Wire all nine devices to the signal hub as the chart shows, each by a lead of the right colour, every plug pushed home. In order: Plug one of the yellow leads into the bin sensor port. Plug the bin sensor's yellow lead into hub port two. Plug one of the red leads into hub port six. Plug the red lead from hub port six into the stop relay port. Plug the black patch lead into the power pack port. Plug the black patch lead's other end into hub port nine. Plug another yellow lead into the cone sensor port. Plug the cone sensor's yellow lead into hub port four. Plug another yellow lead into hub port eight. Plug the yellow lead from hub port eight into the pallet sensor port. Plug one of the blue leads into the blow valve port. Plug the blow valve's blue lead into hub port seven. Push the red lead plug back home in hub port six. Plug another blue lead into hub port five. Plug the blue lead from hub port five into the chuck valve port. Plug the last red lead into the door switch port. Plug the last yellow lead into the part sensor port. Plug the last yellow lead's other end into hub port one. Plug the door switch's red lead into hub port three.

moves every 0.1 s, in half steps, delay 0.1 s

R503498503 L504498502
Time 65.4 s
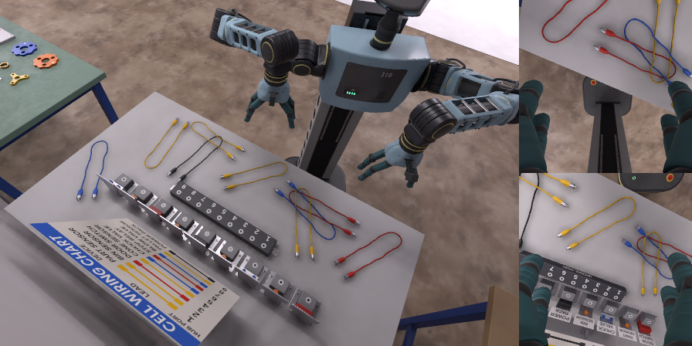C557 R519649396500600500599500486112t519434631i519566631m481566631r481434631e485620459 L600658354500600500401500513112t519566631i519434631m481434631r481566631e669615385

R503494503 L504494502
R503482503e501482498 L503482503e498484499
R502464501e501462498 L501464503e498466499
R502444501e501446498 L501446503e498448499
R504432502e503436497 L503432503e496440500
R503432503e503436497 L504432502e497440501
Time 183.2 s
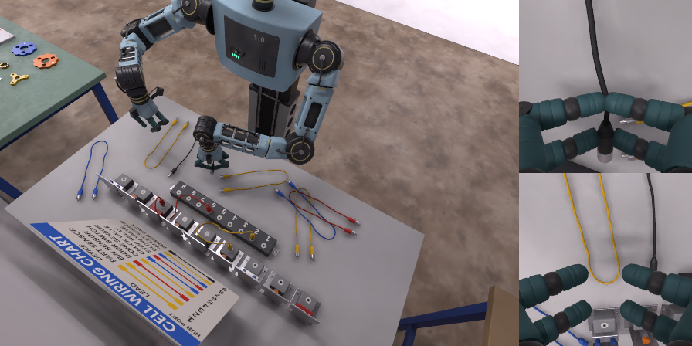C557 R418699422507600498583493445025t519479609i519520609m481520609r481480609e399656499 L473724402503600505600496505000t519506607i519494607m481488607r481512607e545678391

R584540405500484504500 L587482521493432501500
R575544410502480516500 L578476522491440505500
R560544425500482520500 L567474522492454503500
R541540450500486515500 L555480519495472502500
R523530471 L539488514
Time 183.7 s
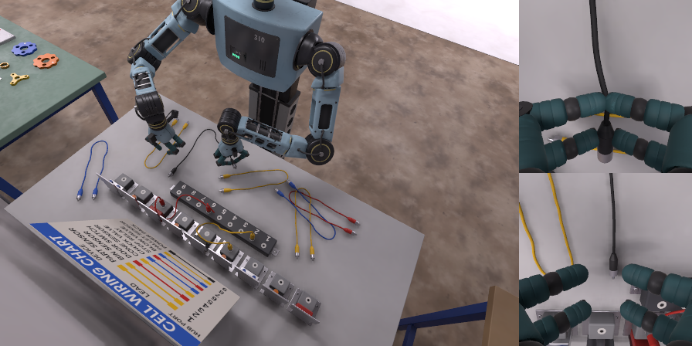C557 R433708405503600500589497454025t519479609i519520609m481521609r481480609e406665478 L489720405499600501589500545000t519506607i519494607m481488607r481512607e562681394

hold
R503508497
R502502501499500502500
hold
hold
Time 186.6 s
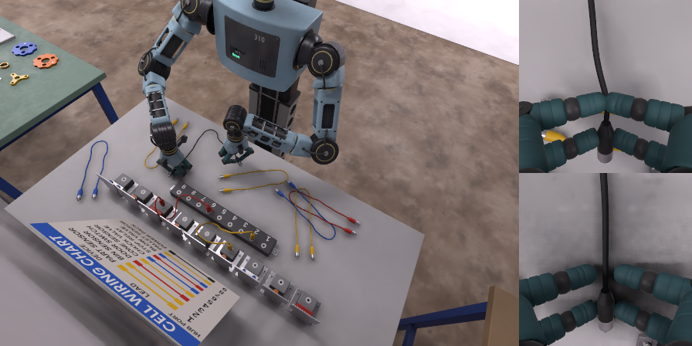C557 R435735402500600500588500453010t519487609i519514609m481514609r481486609e414672475 L493719407500600500588500548000t519506607i519494607m481488607r481512607e566682395

R499506502t500505500i500495500m500501500
Rt500505500i500495500
Rt500505500i500495500
R501506503t500502498i500497498m500497498r500503498
Rt500506495i500490493m500489494r500511494
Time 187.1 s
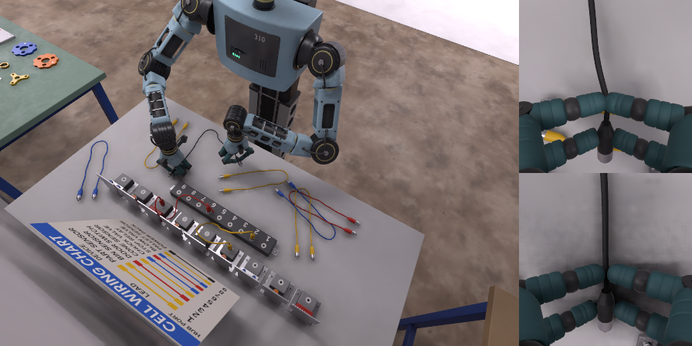C557 R434735402500600500588500453001t519492609i519509609m481515609r481485609e414672475 L493719407500600500588500548000t519506607i519494607m481488607r481512607e566682395

Rt500510491i500485487m500484488r500516488
R501506503t500511491i500484486m500484487r500516487
Ri500485487r500515488
Rt500510492m500485488
hold
hold
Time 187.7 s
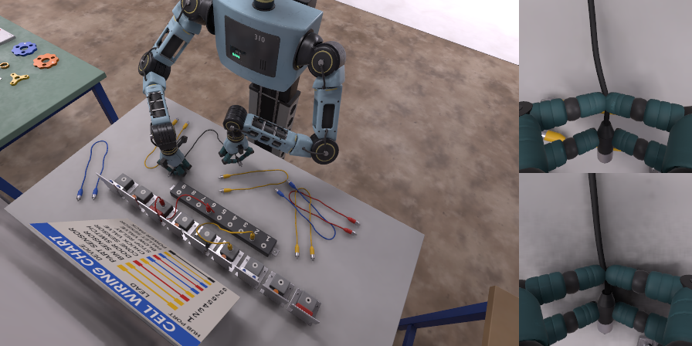C557 R435735402500600500588500453000t519493608i519508607m481512607r481488607e414673475 L493719407500600500588500548000t519506607i519494607m481488607r481512607e566682395

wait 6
R502494501 L502492496
R502482501498500499500 L500482489500498500500e498490484
R502458496491502496500 L497468477498490506500e500488480
R500438494478504491500 L492458466493478510500e503488482
R503430493462506482500 L487458464488462519500
R501434492450510475500 L484466465485450526500
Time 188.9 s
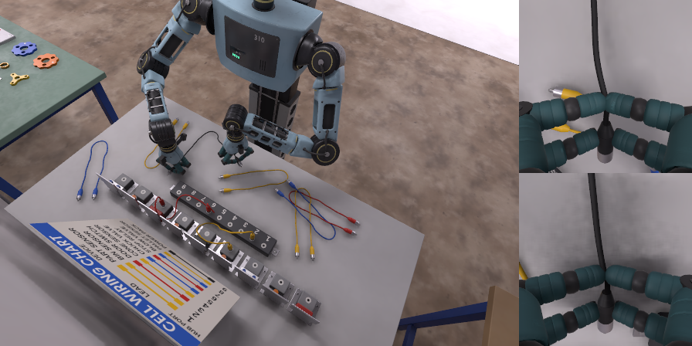C557 R435731401502600496588496453000t519493608i519507607m481512607r481488607e412672477 L492715403497600499585503552000t519506607i519494607m481488607r481512607e566680393

R505442493442514469500 L483474469480442533500
R507448494439516465500 L483478469478438536500m500515489
R511452494438518463500 L483480469477438538500
R516456494441520460500 L484480467477440538500
R518460493444522459500 L485482468477442540500
